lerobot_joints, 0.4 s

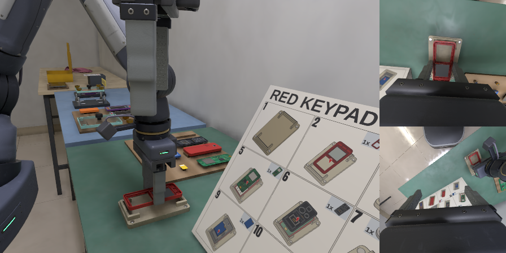R joints -43 28 -15 80 -11 83 31, 443 -43 287, 0 0 -100, 0 100 0, 110. L joints -22 35 -15 113 -18 37 52, 415 151 43, 0 0 -100, -47 88 0, 49. Torso joints 462. Base. Camera 481 -317 336, 1 95 -31, 100 0 3
{"right_j1.pos": -42.6, "right_j2.pos": 27.9, "right_j3.pos": -14.8, "right_j4.pos": 80.2, "right_j5.pos": -10.7, "right_j6.pos": 82.7, "right_j7.pos": 31.1, "right_grip.pos": 100, "left_j1.pos": -21.7, "left_j2.pos": 35.4, "left_j3.pos": -15.3, "left_j4.pos": 113.4, "left_j5.pos": -18.4, "left_j6.pos": 36.7, "left_j7.pos": 52.2, "left_grip.pos": 45, "t1.pos": 462.4, "forward.pos": 0.0, "left.pos": 0.0, "turn_left.pos": 0.0}

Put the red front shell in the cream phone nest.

{"right_j1.pos": -42.6, "right_j2.pos": 27.9, "right_j3.pos": -14.8, "right_j4.pos": 80.2, "right_j5.pos": -10.7, "right_j6.pos": 82.7, "right_j7.pos": 31.1, "right_grip.pos": 100, "left_j1.pos": -21.4, "left_j2.pos": 35.6, "left_j3.pos": -15.3, "left_j4.pos": 113.6, "left_j5.pos": -18.5, "left_j6.pos": 36.1, "left_j7.pos": 51.9, "left_grip.pos": 43, "t1.pos": 462.4, "forward.pos": 0.0, "left.pos": -0.1, "turn_left.pos": 0.0}
